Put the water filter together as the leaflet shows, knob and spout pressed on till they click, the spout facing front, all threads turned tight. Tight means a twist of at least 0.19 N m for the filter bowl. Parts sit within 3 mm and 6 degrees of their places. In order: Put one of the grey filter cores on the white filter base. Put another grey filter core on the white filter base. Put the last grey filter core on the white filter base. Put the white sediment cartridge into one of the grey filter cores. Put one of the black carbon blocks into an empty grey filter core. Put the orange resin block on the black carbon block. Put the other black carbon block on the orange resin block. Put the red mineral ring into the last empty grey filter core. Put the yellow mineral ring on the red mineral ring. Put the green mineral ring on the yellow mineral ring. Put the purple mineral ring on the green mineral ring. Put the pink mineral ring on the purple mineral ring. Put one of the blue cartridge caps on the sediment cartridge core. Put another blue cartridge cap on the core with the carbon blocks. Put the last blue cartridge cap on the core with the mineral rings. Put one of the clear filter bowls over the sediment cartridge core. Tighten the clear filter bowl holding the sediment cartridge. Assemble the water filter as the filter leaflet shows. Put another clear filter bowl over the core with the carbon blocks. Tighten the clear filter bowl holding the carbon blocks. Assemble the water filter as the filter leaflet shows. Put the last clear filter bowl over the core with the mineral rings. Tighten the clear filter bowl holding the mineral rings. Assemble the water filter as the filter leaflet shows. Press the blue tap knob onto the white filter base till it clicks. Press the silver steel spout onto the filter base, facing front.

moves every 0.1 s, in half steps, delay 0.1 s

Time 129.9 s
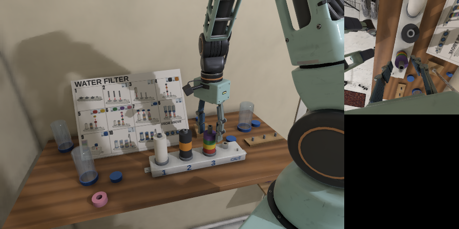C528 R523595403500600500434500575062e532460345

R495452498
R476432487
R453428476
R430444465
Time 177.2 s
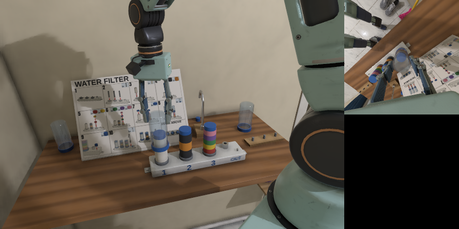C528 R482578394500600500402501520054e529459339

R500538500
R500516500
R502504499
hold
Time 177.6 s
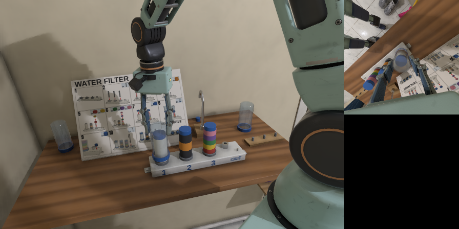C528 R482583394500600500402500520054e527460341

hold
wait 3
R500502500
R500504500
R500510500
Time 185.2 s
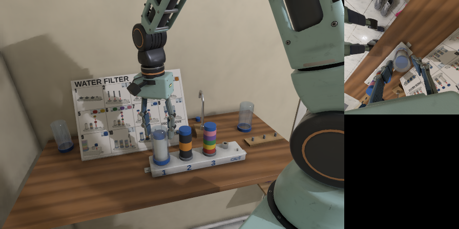C528 R482586394500600500405500532065e526461341

hold
hold
hold
hold
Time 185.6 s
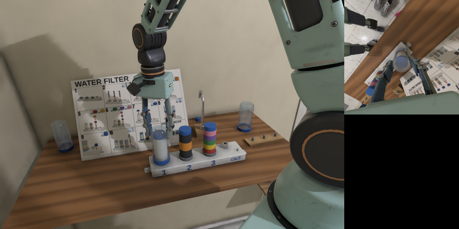C528 R482586394500600500405500533055e526461341

R502500499500500500490
hold
hold
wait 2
R502500499500544500500
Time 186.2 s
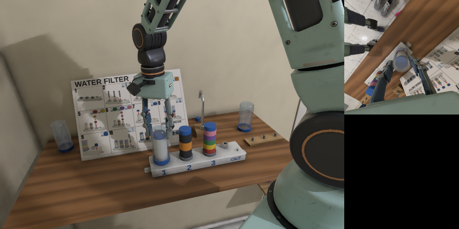C528 R482586394500600500405500533055e526461341

R502500499500586500500
R502500499500602500500e481502483
R502500499500604500500
R500500500500606500500
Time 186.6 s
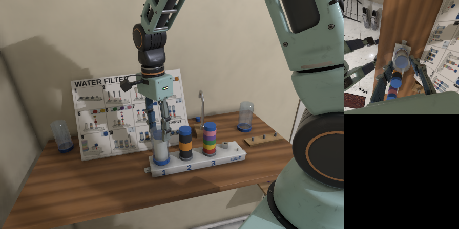C528 R482586394500600500441500581055e523461339

R500500500500602500500
R500500500500604500500
R500500500500604500500
R500500500500602500500
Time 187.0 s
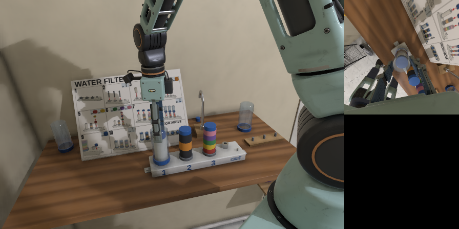C528 R482586394500600500526500597055e519462336

R500500500500602500500e477506483
R500500500499604498500
R500500500499602498500
R500500500500604500500
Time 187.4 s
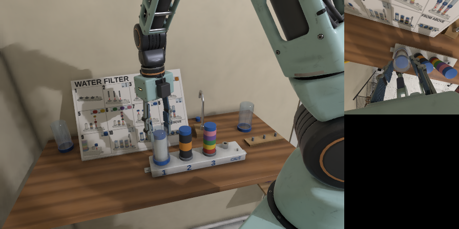C528 R482586393500600499581500559055e516463333

R500500500500604500500
R500500500500602500500
R500500500500602500500e473512478
R500500500500604500500
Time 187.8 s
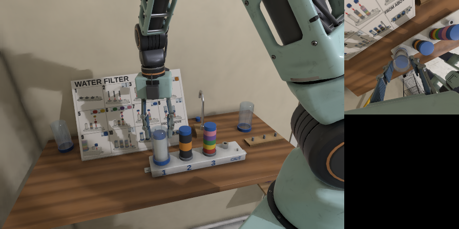C528 R482586393500600499599500486055e512464330

R500500500499604498500
R500500500499604498500
R502502499499604498500
R502502499499602498500
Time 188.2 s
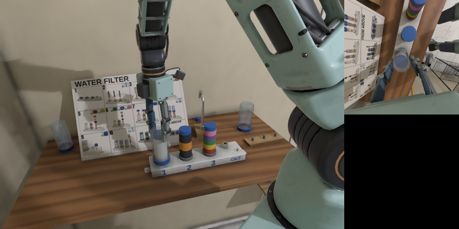C528 R482587394499600500551500414055e504468324

R502502499499602498500e461524474
R502502499499602498500
R502502499499604498500
R502502499499604498500
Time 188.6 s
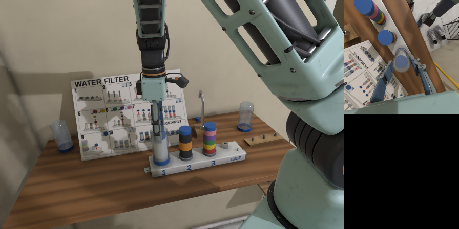C528 R482587394499600501475500403055e496473319

R502502499497602499500
R500502500497602499500e456540478
R500502500497596499500
R500500500497560499500
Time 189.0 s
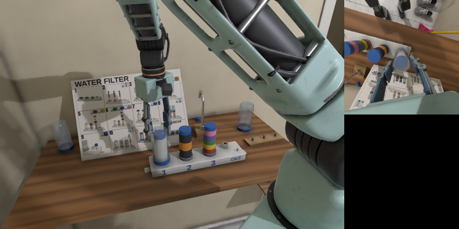C528 R482587394499600501420500439055e490478315

hold
R501500497500504500500
hold
hold
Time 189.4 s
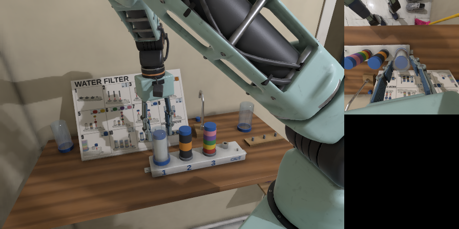C528 R482587394500600501411500455055e487481313

R500500500500498500510
hold
hold
hold
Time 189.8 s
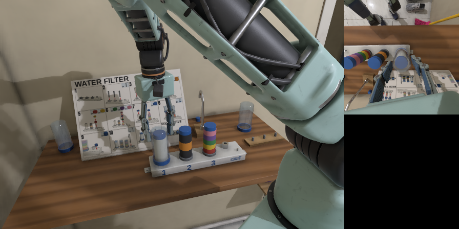C528 R482587394500600501411500454065e487481313

hold
hold
R500500500500458500500
R500500500500416500500
R502500499500400500500
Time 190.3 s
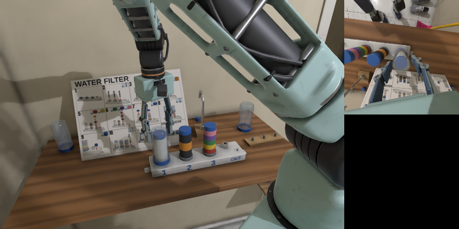C528 R482587394500600500423500436065e488480314

R502500499500398500500
R500500500500398500500
R500500500500398500500e531476523
R500500500500398500500
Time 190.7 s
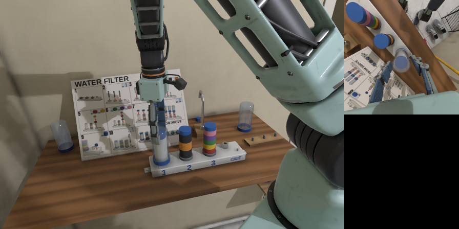C528 R482587394500600500489500401065e497473319

R500498500500400500500
R500498500500400500500
R501500502500398500500
R500500500500398500500
